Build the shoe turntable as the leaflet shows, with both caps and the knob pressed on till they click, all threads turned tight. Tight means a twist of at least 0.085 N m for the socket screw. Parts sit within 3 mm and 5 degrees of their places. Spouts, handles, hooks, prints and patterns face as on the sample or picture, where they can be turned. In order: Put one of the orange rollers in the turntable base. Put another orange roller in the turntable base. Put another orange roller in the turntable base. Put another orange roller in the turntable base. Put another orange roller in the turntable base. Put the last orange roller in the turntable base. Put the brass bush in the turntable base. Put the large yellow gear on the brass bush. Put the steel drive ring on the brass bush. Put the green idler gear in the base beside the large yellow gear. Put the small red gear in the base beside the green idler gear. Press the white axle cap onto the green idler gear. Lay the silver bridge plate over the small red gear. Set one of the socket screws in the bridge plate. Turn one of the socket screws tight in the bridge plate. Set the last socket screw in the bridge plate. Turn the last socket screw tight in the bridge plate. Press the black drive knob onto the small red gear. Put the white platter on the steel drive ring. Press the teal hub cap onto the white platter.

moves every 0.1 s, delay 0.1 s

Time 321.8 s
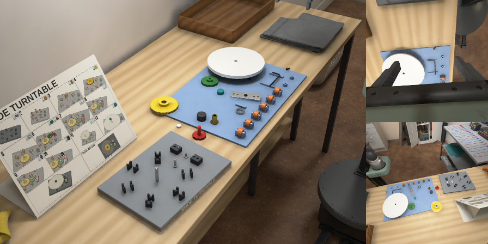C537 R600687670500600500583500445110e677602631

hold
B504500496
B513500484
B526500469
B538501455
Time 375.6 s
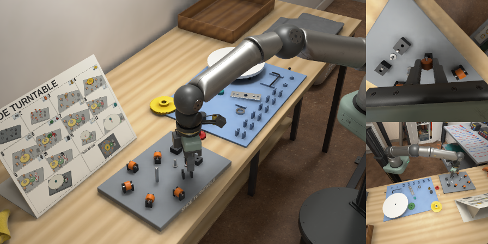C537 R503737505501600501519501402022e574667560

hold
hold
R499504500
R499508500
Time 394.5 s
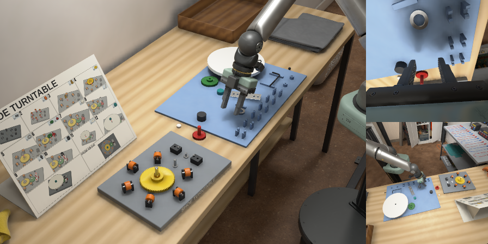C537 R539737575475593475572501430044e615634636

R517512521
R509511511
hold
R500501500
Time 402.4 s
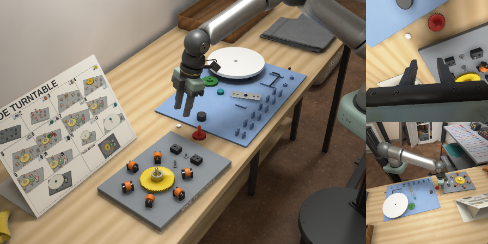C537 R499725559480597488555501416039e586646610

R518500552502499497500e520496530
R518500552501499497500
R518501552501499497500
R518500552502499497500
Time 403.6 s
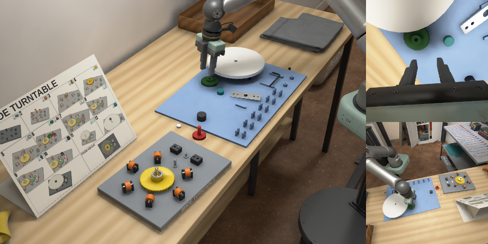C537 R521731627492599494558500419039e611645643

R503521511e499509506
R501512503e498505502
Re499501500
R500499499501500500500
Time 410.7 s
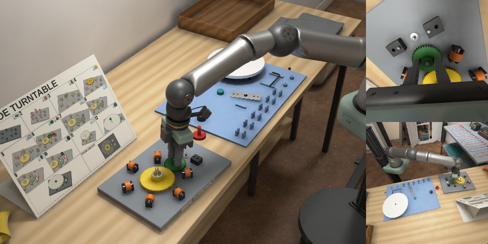C537 R493739516492600496548500412029e571668569

R518488538501502498500e508474540
R521494543501502497500
R522499545501503496500
R524502546501503496500
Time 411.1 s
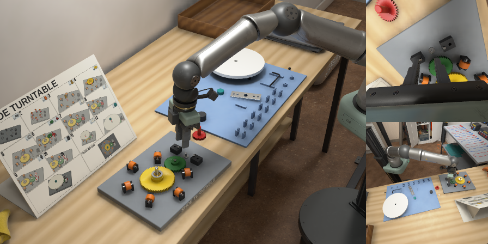C537 R499733530495600497546500411029e575657584

R522503544501503497500
R520504541502503497500e514487531
R516506533
R511509522
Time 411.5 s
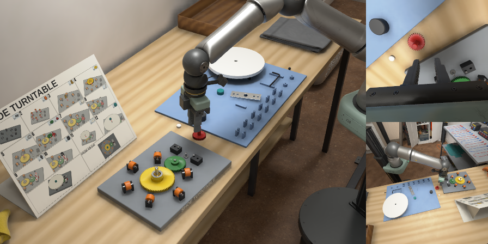C537 R509734550499600499541500409029e581649599

R506508511500500499500
R502504504
hold
hold
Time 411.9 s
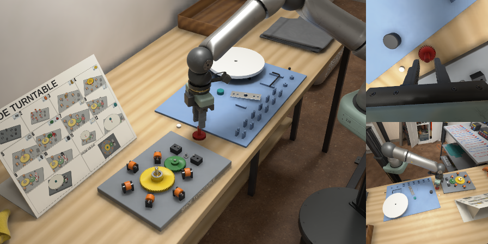C537 R512737556500600500541500409029e583648604

R500508500
R501516500
R501516500
R500512499
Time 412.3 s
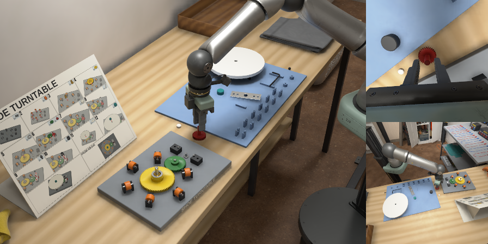C537 R512740556500600500541500409029e582649604

R500507500
hold
R500500500
hold
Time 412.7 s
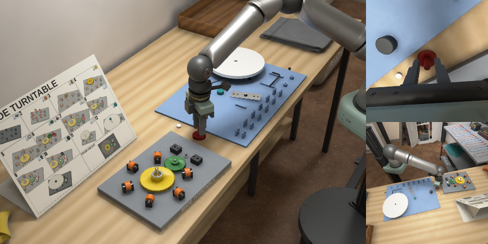C537 R512744556500600500541500409029e581651604

R500500500500500500471
hold
hold
hold
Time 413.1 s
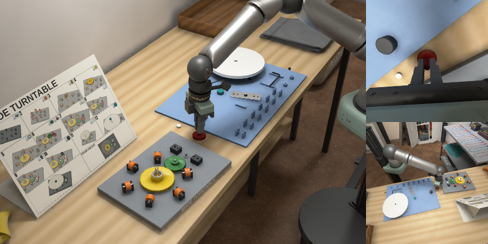C537 R512744556500600500541500409010e581651604

R500498499
R499491497
R497483493500501500500
R493480481e497500488
R488480469
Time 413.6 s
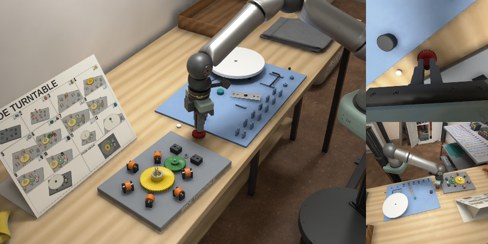C537 R511740555500600500540500409010e582649602

R485483461500501500500
R484486458
R485490460500501500500
R487493464
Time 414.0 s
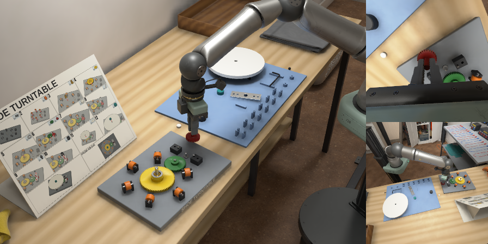C537 R506732539500600500539500408010e577653590

R490498473
R493503483
R497503492
R499501498
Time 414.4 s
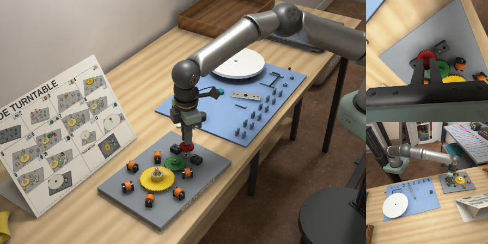C537 R501731527501600500539500408010e574658578

hold
hold
R500508500
R500515500
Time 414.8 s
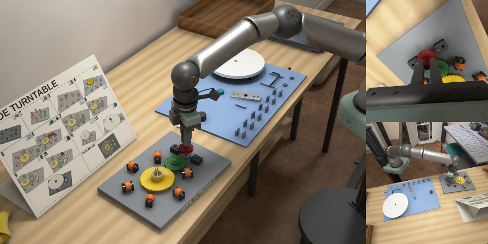C537 R501731526500600500539500408010e574658578

R500516499e497508503
R500512499
R500507500
hold
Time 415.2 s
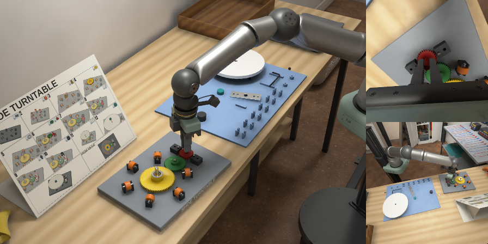C537 R501737526500600500539500408010e573661578

hold
R500500500500500500518
hold
hold
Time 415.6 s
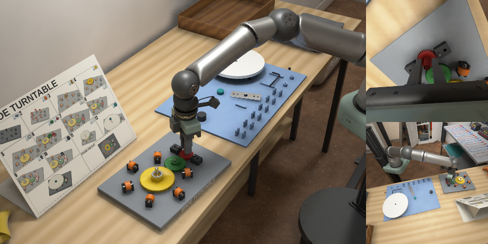C537 R501738526500600500539500408028e573661578

hold
R500499501
R500491502
R499481506500499501500
R498476518499497501500
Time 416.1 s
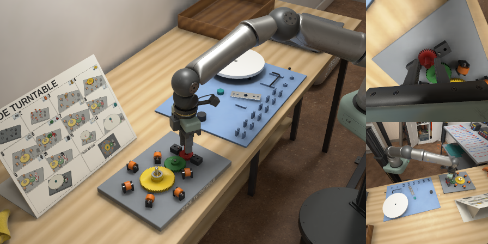C537 R501735526500600500539500408028e573661578

R496477531499495501500
R495484541499494502500
R495491545499494502500e507493533
R494498548499494502500e506498534
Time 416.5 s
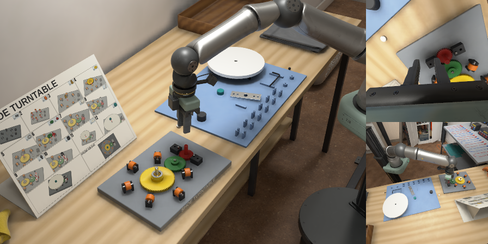C537 R499727541497600498546500411028e576654587

R494504547499494502500
R494512544499494502500
R495520541499494502500
R496529531499494502500
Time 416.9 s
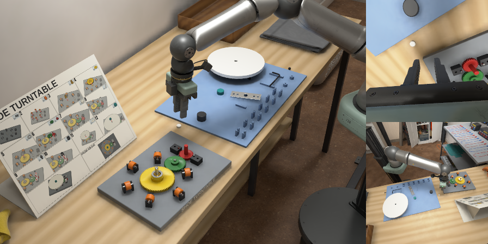C537 R496730561495600496554500416028e579654601

R497532521499495502500
R498529510e496515510
R499521504e497512506
R500511501
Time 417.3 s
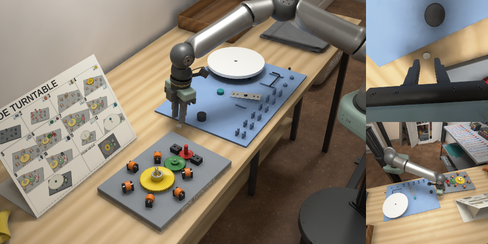C537 R495743569493600495559500419028e578659608

hold
hold
R501505499
R501511499500499500500
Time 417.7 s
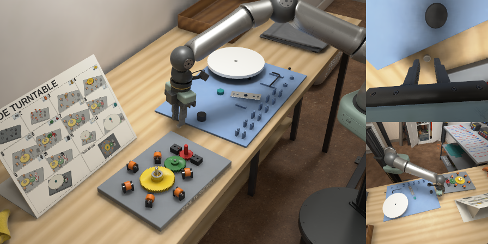C537 R495745569493600495559500419028e578661609

R500512500
R500509500
R500505500
hold
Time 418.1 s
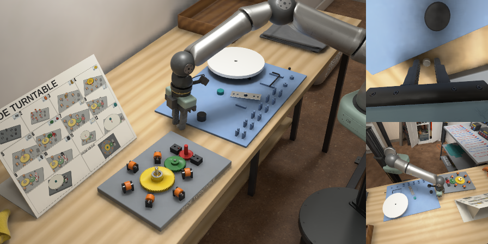C537 R495749569493600495559500420028e577663609

hold
hold
R500500500500500500472
hold
hold
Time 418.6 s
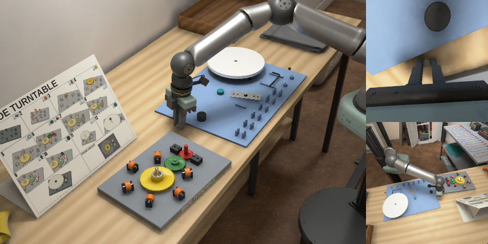C537 R495749569493600495559500420014e577663609

hold
R500493500
R500482499500501500500
R499471492
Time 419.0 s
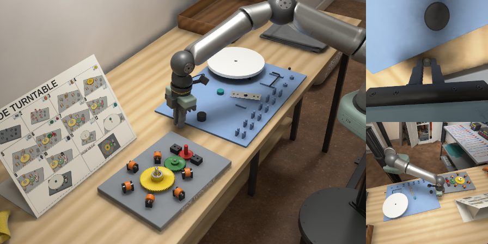C537 R495747569493600495559500419014e577662609

R499464482500501500500
R498465469500502500500e499488480
R497473458500502500500e494495473
R497484451500502500500e491500467
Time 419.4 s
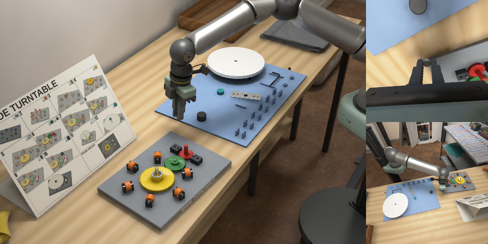C537 R494733559493600495557500418014e578656604

R497492447500502500500e490505464
R497498447500502500500e490509463
R496501447500502500500e490513460
R496505448500502500500
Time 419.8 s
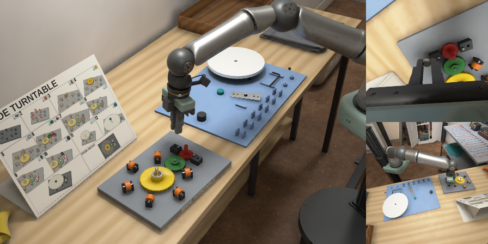C537 R493729536493600495555500416014e575658588

R497510451500502500500
R498514462
R498516478
R499514490
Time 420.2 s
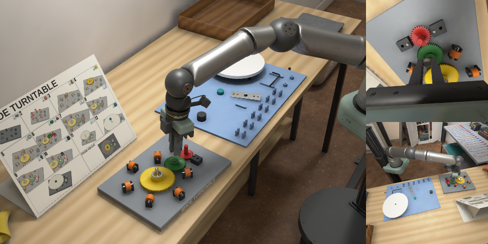C537 R493734517493600495553500415014e572666571

hold
R500501499
hold
hold
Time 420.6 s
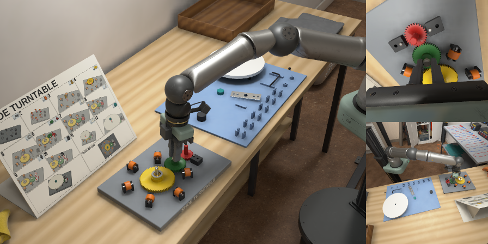C537 R493737515493600495553500415014e571668569

R500503500
R500506500
R500507500
R500505500
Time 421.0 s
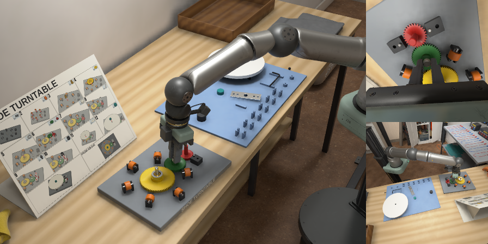C537 R493738515493600495553500415014e571669568

hold
R500502500
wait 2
R500507500
R499512500
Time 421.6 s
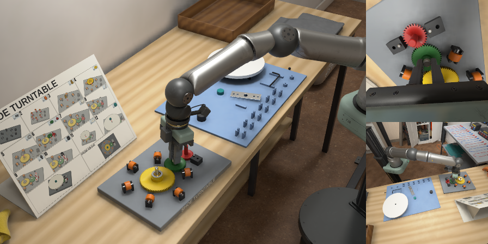C537 R493739515493600495553500415014e571669569

R499517500500500500500
R499521500
R499521499
hold
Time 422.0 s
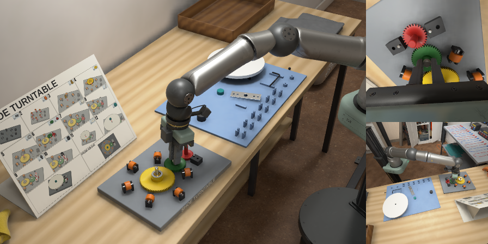C537 R493740515492599495552500415015e571669569

hold
R500510500
R500501500
R500499500
hold
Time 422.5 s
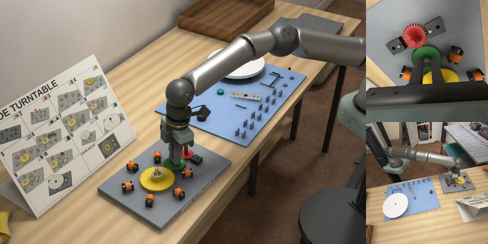C537 R493740515492600495553500415014e571669569

hold
hold
R500499500500500500525
hold
hold
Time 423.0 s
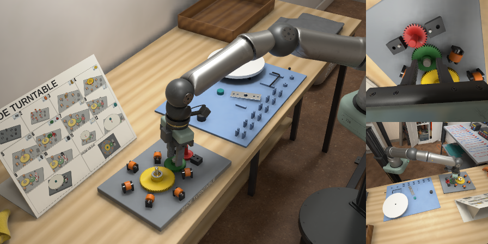C537 R493739516492600495553500415039e571668569

hold
R501498500
R503490504500502499500e502495507
R508481511501504499500e503486514
R516479525502507499500
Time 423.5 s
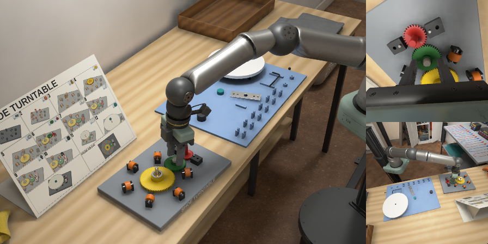C537 R493737516493600495552500414039e571667570

R525482536502509499500
R530488544502510498500
R532493545503511498500
R532497546503512498500e522470535
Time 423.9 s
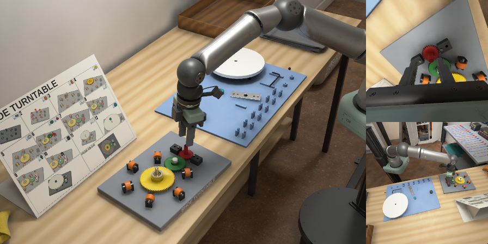C537 R503730531494600499541502409039e577653585

R532499546503512498500e523474532
R532500546503513498500e524474528
R532500545504513498500e526474523
R532500547504513498500e526476520
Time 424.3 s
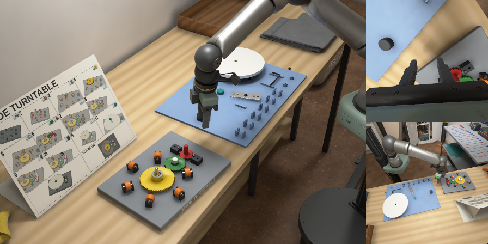C537 R516729551496600505523506403039e587640599

R532500546504514498500e528477518
R532499546504514499500e528478515
R532500546504513499500e529479513
R532501546504512499500e529481511
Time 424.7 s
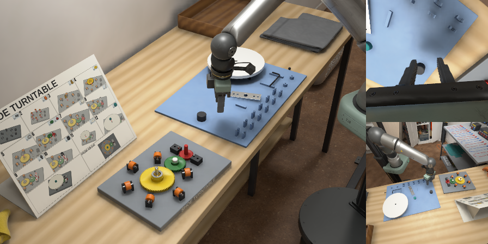C537 R530729572499599511502511401039e599629607

R532502545504512500500e528483509
R531504545504512500500e526484508
R531508544504511500500e522487507
R528515541503510500500
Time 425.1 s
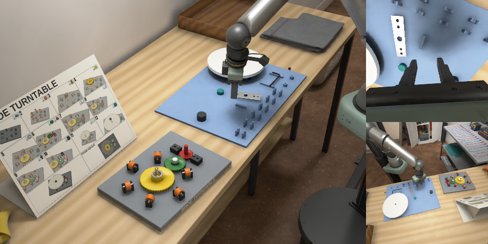C537 R544730592502599517484517403039e612621612

R525520536503508500500
R516522524502505500500
R508519511501503500500
R503512503
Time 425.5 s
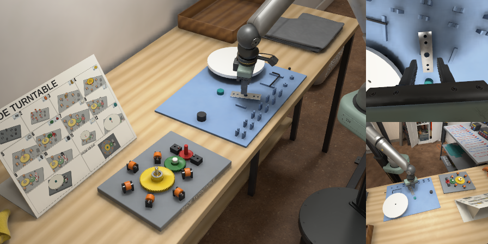C537 R554738607503598520472521406039e616619615

hold
hold
hold
R499505500
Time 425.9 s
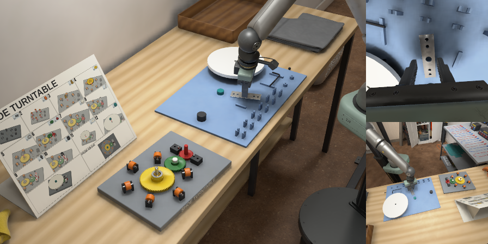C537 R555741608504598521471521407039e615620615

R499511501
R499512501
R500509500
R500505499
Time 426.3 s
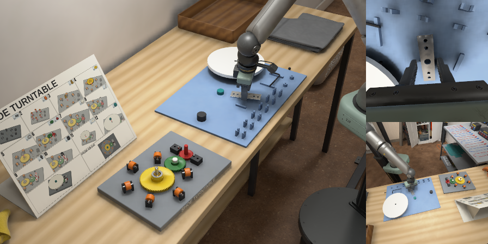C537 R554745609504598521471521407039e612622615

R500502500
Re501502504
hold
hold
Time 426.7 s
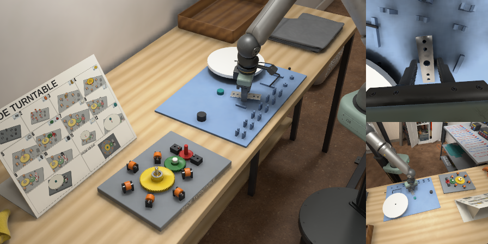C537 R554746608504598521471521407039e612623616

R500500500500500500460
hold
hold
hold
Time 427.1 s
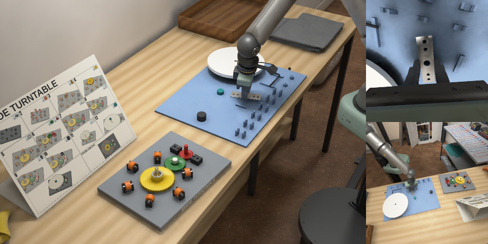C537 R554746608504598521471521407026e612623617

R499498499
R498490497500500501500
R494481492500501501500
R486479479499503501500
R476482466498504502500
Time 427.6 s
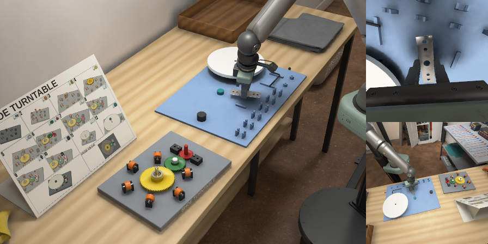C537 R553741607503598521470521407026e613621615

R472487458498505502500e483506488
R470492456498505503500e479510488
R469494455497506503500e478511486
R470494455497506503500e477511483
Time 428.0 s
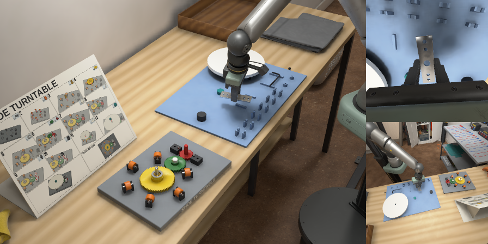C537 R542735590501598518463517409026e607623609

R470495456497506503500e477513482
R470495456497506503500e478514481
R470495456497507503500e478515480
R470495455497507503500e478516478
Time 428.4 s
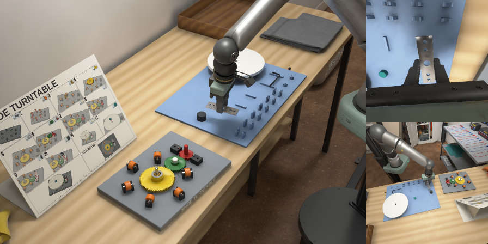C537 R529733570499599513454511412026e597629601

R469495455497506503500e478518477
R469494455497506503500e479519475
R470494456497506503500e480520473
R470495456498505503500e481522471
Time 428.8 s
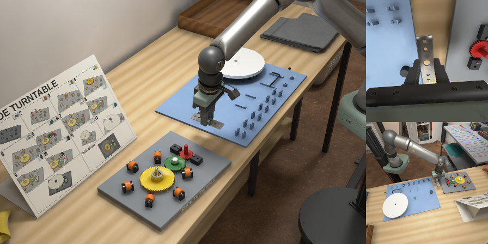C537 R516730550497600509445506417026e588637590

R471497458498505502500
R473500461498504502500
R481505472499503502500
R489509483
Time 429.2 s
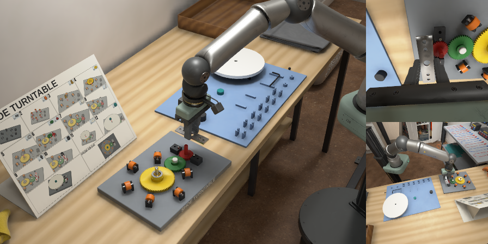C537 R504729531495600506439501421026e579648577

R494507493499500501500
hold
hold
hold
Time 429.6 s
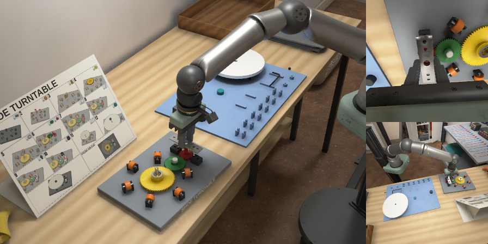C537 R501732526493600505438500422026e577652572

R501505499
R501511499
R500515500
R500515501
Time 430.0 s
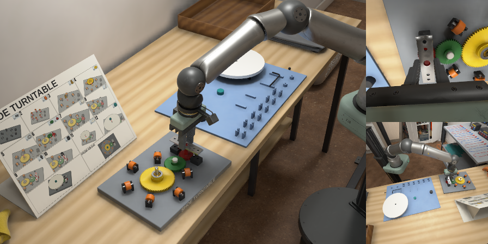C537 R501734526493600505438500422026e577653572

R500513500
R500509500
R500505500
hold
